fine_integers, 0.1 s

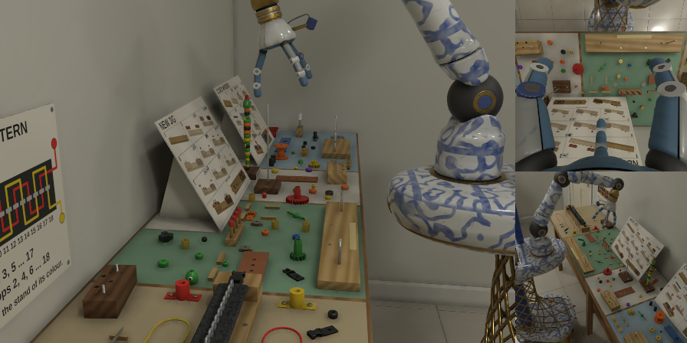R 467 -92 344, -30 -1 -95, 47 87 -16, 142, tips 0 -82 147, 71 41 147, -71 41 147. Base. Camera 324 1244 503, 16 -95 -27, -99 -16 -1
46728,-9227,34398,-7291,-27469,1242,14210,0,-8186,14666,7073,4081,14673,-7074,4082,14672,0,0,0

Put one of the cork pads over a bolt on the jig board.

46416,-3404,34387,-7276,-27424,1163,14210,0,-8180,14669,7068,4078,14675,-7068,4079,14675,1,-10,0
